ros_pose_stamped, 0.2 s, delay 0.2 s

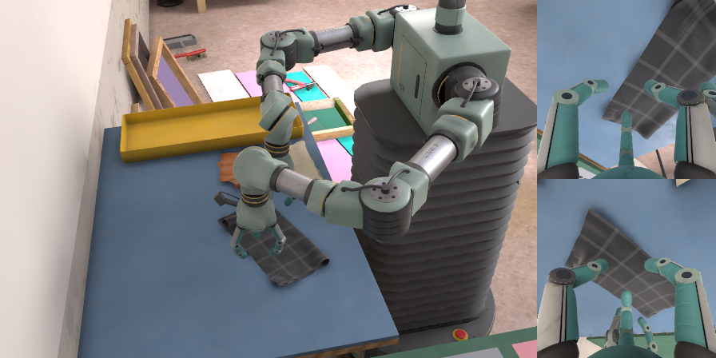R 487 125 64, 12 7 -99, -61 79 -2, 60, tips 0 -38 147, 33 19 147, -33 19 147. L 546 260 59, 3 -5 -100, -7 -100 5, 60, tips 0 38 147, 33 -19 147, -33 -19 147. Base. Camera 619 1151 961, -10 -78 -62, -98 16 -5
right_pose: {position: {x: 0.4865, y: 0.1249, z: 0.0640}, orientation: {x: -0.320, y: 0.945, z: 0.014, w: 0.068}}
right_gripper: {position: 0.0599}
right_thumb: {thumb_x: 0.0000, thumb_y: -0.0381, thumb_z: 0.1468}
right_index: {index_x: 0.0330, index_y: 0.0187, index_z: 0.1466}
right_middle: {middle_x: -0.0326, middle_y: 0.0190, middle_z: 0.1466}
left_pose: {position: {x: 0.5462, y: 0.2604, z: 0.0587}, orientation: {x: 0.999, y: -0.036, z: 0.014, w: 0.024}}
left_gripper: {position: 0.0598}
left_thumb: {thumb_x: 0.0000, thumb_y: 0.0378, thumb_z: 0.1468}
left_index: {index_x: 0.0330, index_y: -0.0186, index_z: 0.1471}
left_middle: {middle_x: -0.0329, middle_y: -0.0191, middle_z: 0.1467}
base: {forward: 0.0000, left: 0.0000, turn_left: 0.000}

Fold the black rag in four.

right_pose: {position: {x: 0.4429, y: 0.1514, z: 0.0476}, orientation: {x: -0.442, y: 0.897, z: 0.002, w: 0.009}}
right_gripper: {position: 0.0600}
right_thumb: {thumb_x: 0.0000, thumb_y: -0.0382, thumb_z: 0.1468}
right_index: {index_x: 0.0332, index_y: 0.0187, index_z: 0.1466}
right_middle: {middle_x: -0.0330, middle_y: 0.0186, middle_z: 0.1464}
left_pose: {position: {x: 0.5552, y: 0.2208, z: 0.0440}, orientation: {x: 0.999, y: -0.043, z: 0.004, w: 0.004}}
left_gripper: {position: 0.0599}
left_thumb: {thumb_x: 0.0000, thumb_y: 0.0379, thumb_z: 0.1468}
left_index: {index_x: 0.0332, index_y: -0.0186, index_z: 0.1470}
left_middle: {middle_x: -0.0326, middle_y: -0.0194, middle_z: 0.1466}
base: {forward: 0.0001, left: 0.0000, turn_left: 0.000}
